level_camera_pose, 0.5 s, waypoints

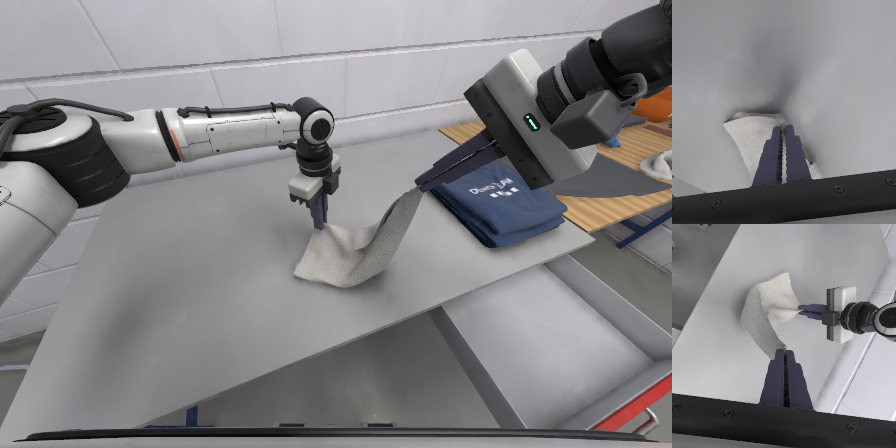R 146 220 291, -38 84 40, -58 -55 60, 3. L -40 423 385, 1 100 2, 48 -2 88, 6. Base. Head 0 48. Camera 1326, 0 74 67, 100 0 0
R536555323462584540442445560003 L490606346501600502548498588006 B500500500 E500500

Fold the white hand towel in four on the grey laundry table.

R534552328471585544453447571002 L480589347503599510535489593007
